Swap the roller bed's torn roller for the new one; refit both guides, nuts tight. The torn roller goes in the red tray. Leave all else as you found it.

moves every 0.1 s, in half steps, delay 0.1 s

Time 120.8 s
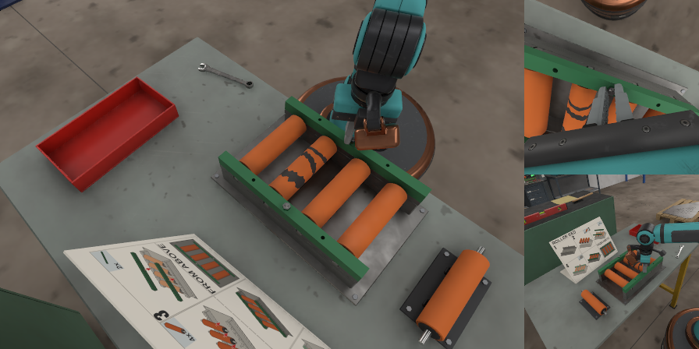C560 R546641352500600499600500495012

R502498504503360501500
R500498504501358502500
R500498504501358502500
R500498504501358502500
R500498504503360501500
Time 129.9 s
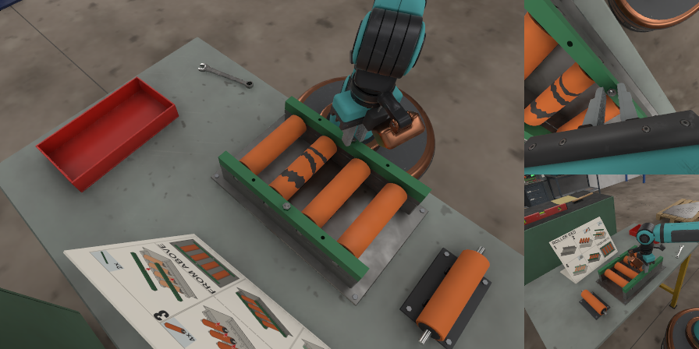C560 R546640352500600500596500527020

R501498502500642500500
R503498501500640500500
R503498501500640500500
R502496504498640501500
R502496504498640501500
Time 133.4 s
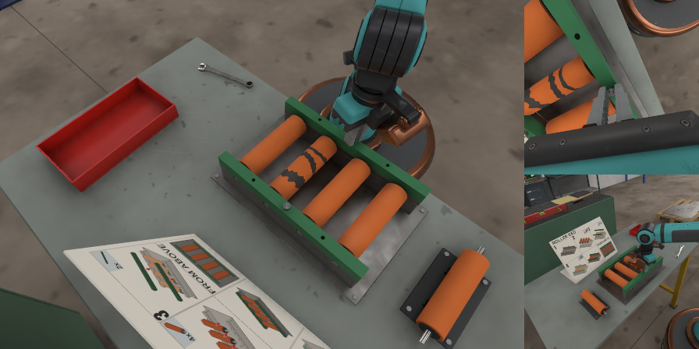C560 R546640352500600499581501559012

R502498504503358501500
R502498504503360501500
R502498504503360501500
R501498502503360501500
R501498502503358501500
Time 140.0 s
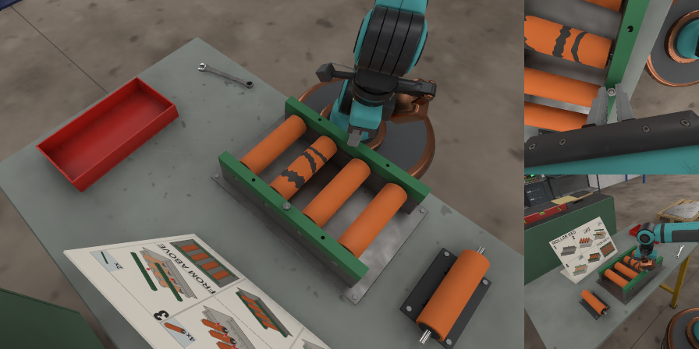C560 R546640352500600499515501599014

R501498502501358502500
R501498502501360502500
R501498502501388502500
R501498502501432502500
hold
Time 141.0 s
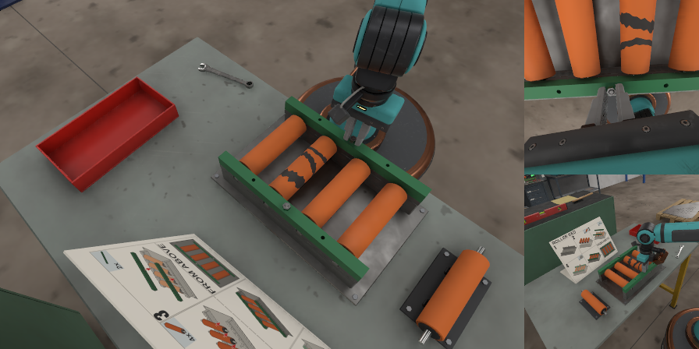C560 R546640352500600500417500556023

R501498502500626500500
R501498502500638500500
R501498502500640500500
R501498502500640500500
R501498502500642500500
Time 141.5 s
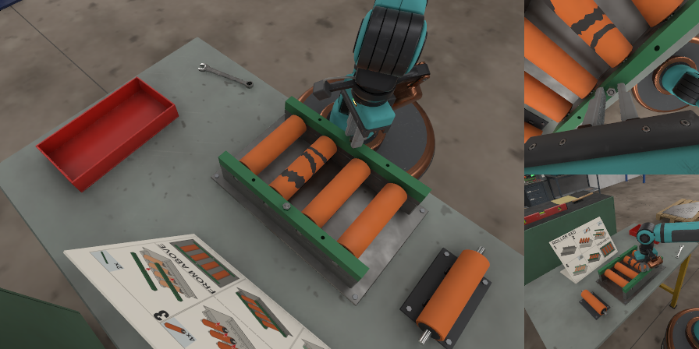C560 R546640352500600500485500599021

R501498502498642501500
R501498502498642501500
R501498502498640501500
R501498502500640500500
R501498502499640498500
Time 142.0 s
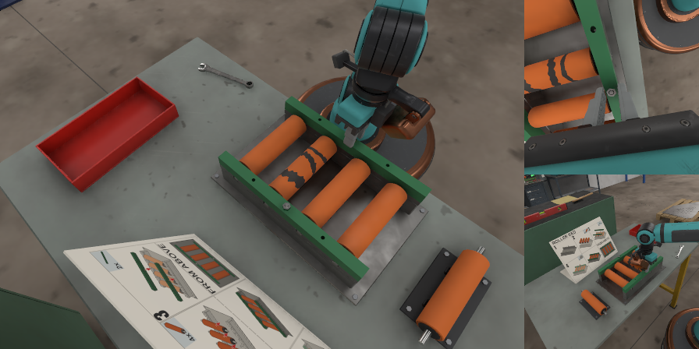C560 R546640352499600500578500563021

R501498502498642501500
R501496502498642501500
R501496502498640501500
R501498502500640500500
R501498502500640500500
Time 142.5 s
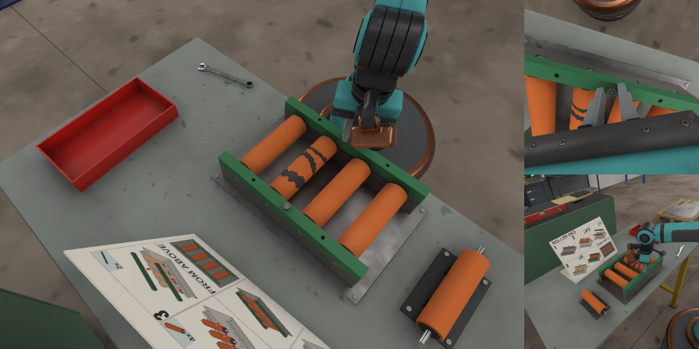C560 R546640352500600500594500465021

R503498501500642500500
R503498501498642501500
R504498503498640501500
R502498504500640500500
R501498502500640500500
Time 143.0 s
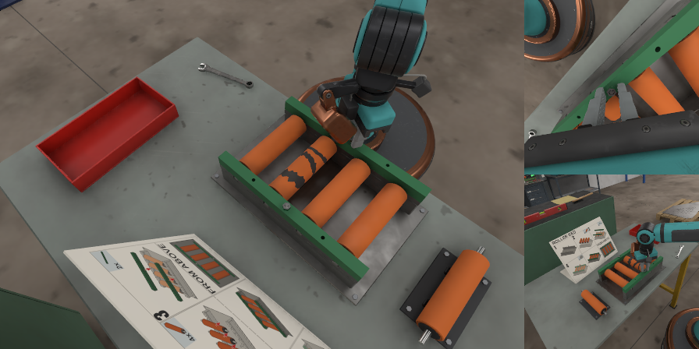C560 R546640352500600500517500401021

R501498502500642500500
R501498502500640500500
R501498502500638500500
R501498502500604500500
hold
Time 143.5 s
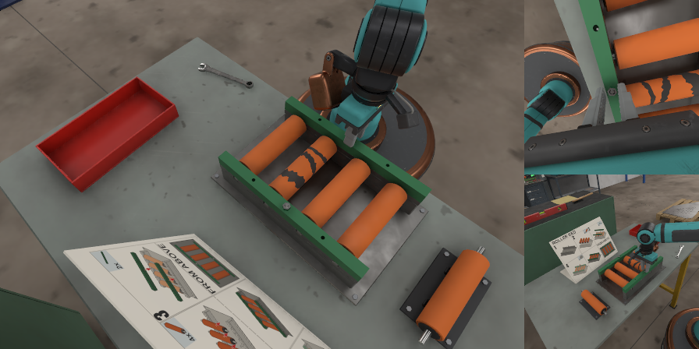C560 R546640352500600500424500435021

R501498502500520500500
hold
hold
R501498502500454500480
R501498502500408500500
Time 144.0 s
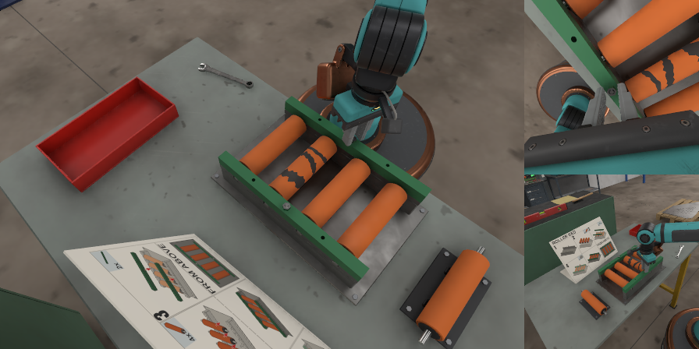C560 R546640352500600500410500456021

R503498501500370500500
R503498501500360500500
R503498501500358500500
R503498501500358500500
R504498503500360500500
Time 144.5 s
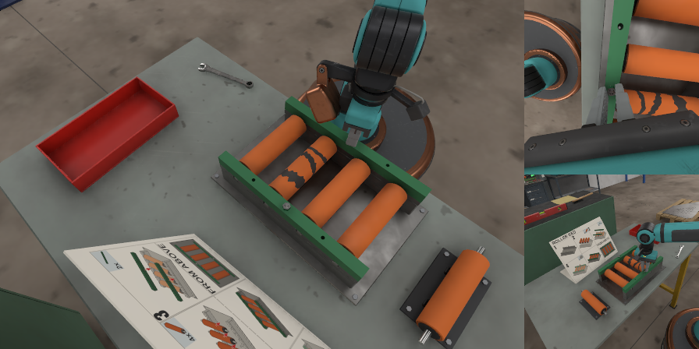C560 R546640352500600500471500404014

R504498503501360502500
R504498503501360502500
R502498504500358500500
R502498504502358499500
R502498504502360499500
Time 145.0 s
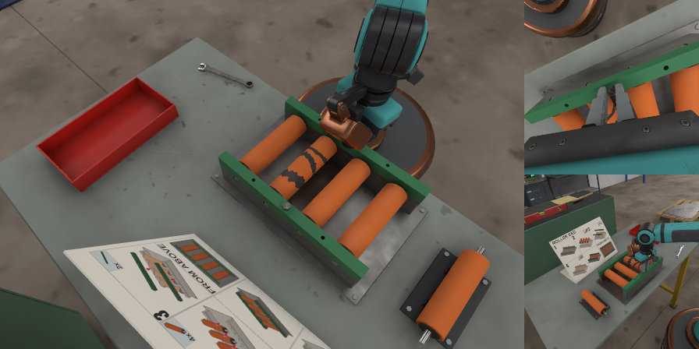C560 R546640352499600499568500427014

R502498504503360501500
R502498504503360501500
R502498504503358501500
R502498504503358501500
R502498504500358500500
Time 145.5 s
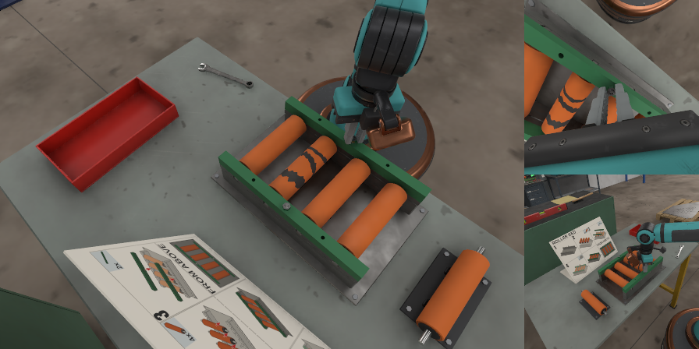C560 R546640352500600500598501521014

R502498504502360499500
R502498504502360499500
R500498504503360501500
R500498504501360502500
R499496503501360502500
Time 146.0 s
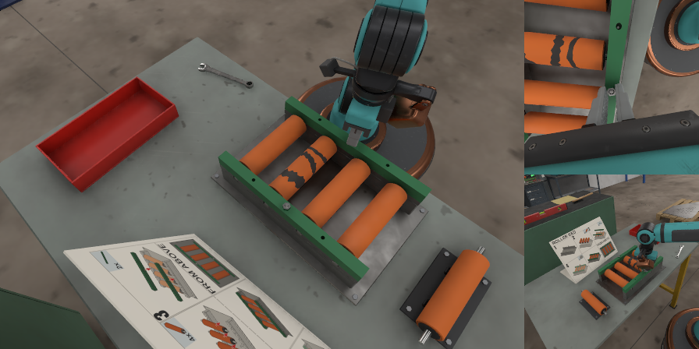C560 R546640352500600499531501595014

R499496503501358502500
R501494502503358501500
R501492502501362502500
R501494502501396502500
R501496502500442500500
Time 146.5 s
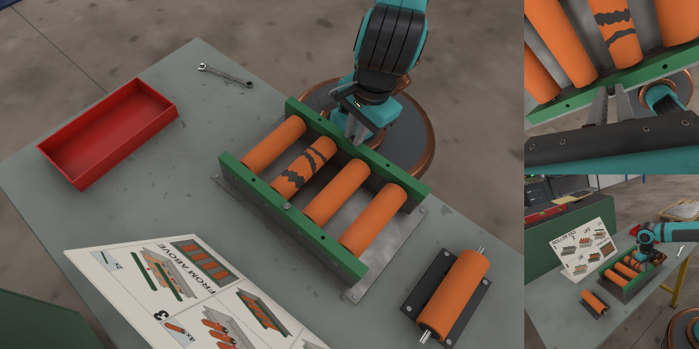C560 R546639352500600500434500575014

hold
hold
hold
R487474511500524500500
R470454521500552500500
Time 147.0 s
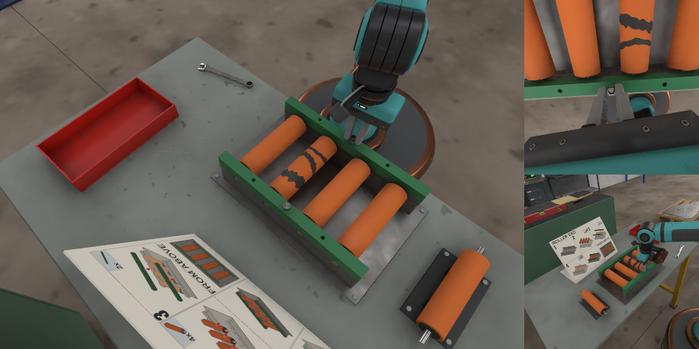C560 R546639352500600500417500556014

R440450541500590500500
R414466557500616500500
R397484568500632500500
R391494573501638502500
R389496574501640502500
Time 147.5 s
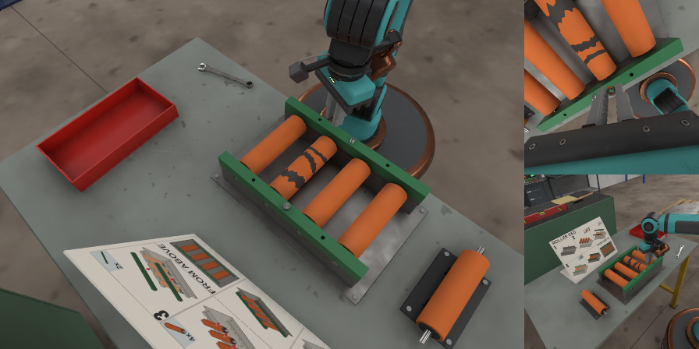C560 R533632360501600500466501594014

R389498574501642502500
R389498574501642502500
R389500574501642502500
R391502573501640502500
R393508572501640502500
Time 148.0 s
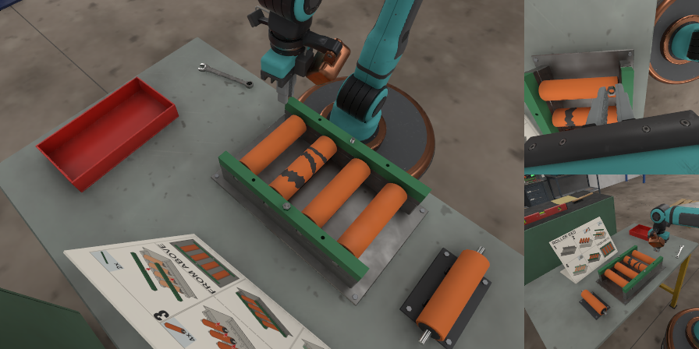C560 R510632375501600499564500577014

R405534564501640502500
R419566553501640502500
R444598536501640502500
R467616523501636502500
R486618511501616502500
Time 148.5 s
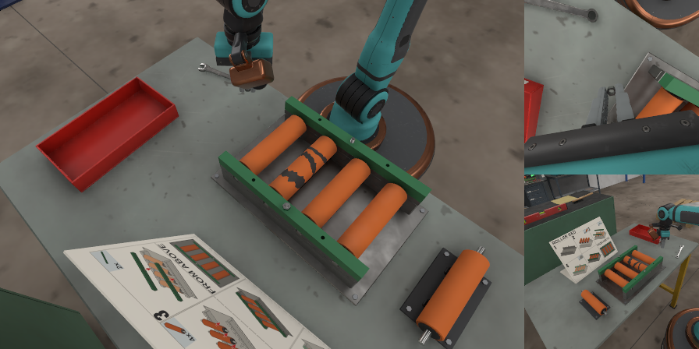C560 R490641387500600499599499485014

R496606506501586502500
R501582502501550502500
R503558501
R503532501
R503514501
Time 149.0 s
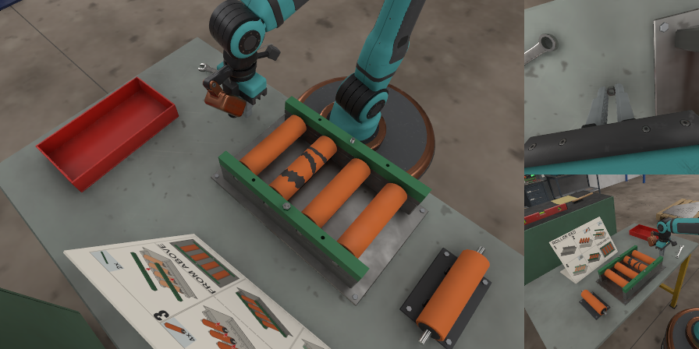C560 R488662389500600500573500432014

hold
hold
hold
R500498500500500500510
R500498500500500500509
hold
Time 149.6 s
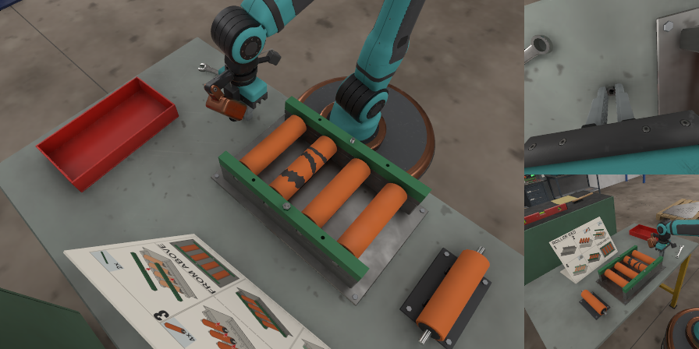C560 R488664389500600500573500432020

hold
R503492501
R503462501
R502424499498506501500
R504384494498532501500
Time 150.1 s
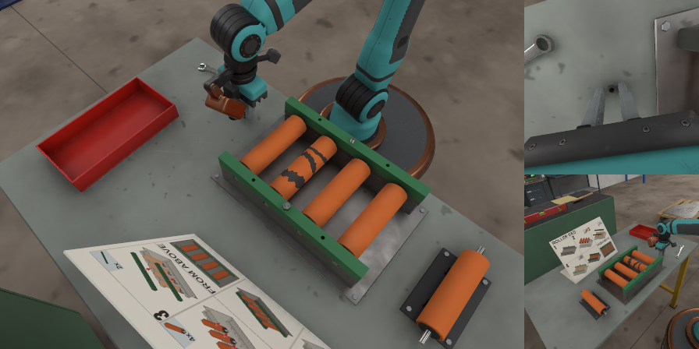C560 R488661389500600500573500432023

R506364486499562498500
R515364462499586498500
R523380433500596500500
R533418399500598500500
R539456374500598500500
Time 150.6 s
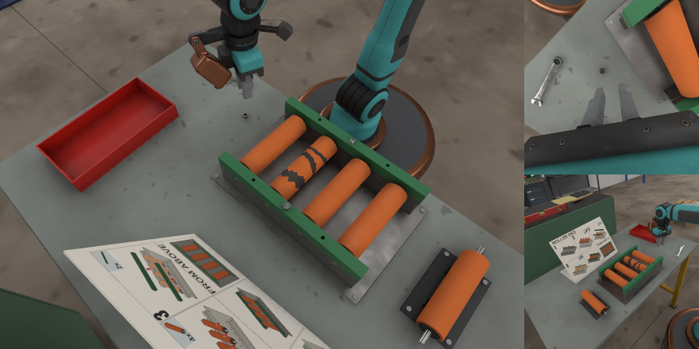C560 R491635381499600500532500405023

R544486358499598498500
R546496353499598498500
R549498354499598498500
R549498354497598499500
R546500353497598499500
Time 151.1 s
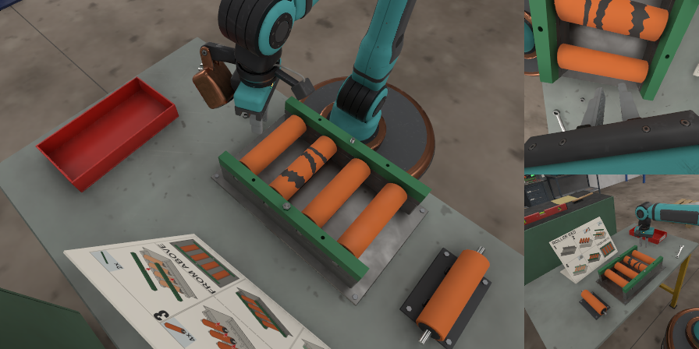C560 R500631352500600500461500408023

R546500353497598499500
R544502358499596498500
R542504368499590498500
R535510394499572498500
R524516426498552501500
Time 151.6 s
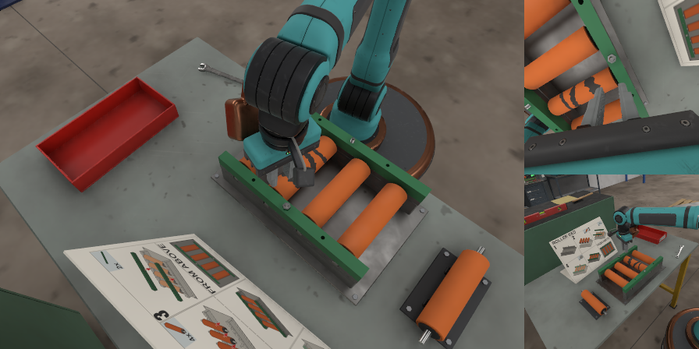C560 R509632322500600500411500454023

R515514462498530501500
R506506486
hold
R501498502499500498500
hold
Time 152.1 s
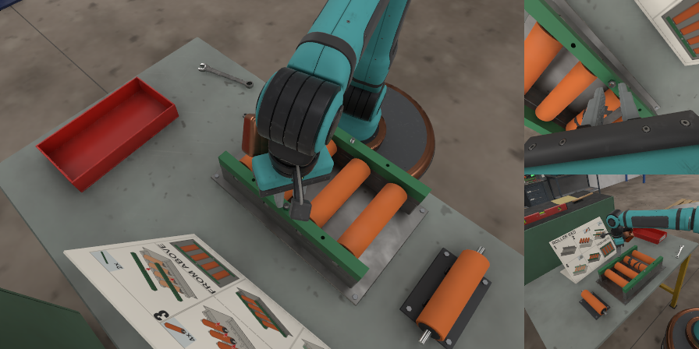C560 R511634315499600500404499471023

hold
R499514503
R499528503
R499536503
R501530502
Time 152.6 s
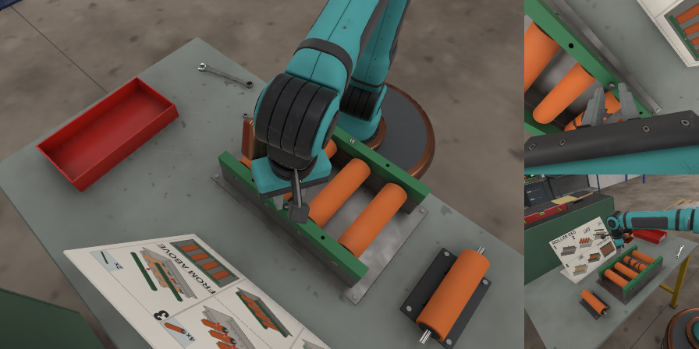C560 R511637315500600500404500471023

R502518504
hold
hold
hold
R501496502500454500478
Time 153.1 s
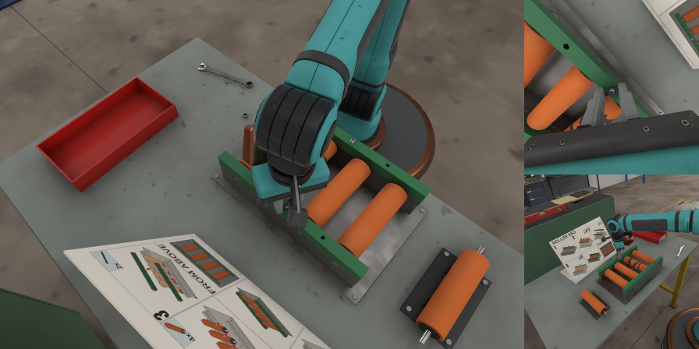C560 R511641315500600500404500471023

R501498502500408500500
R501498502500370500500
R501498502500360500500
R501498502500358500500
R501498502500358500500
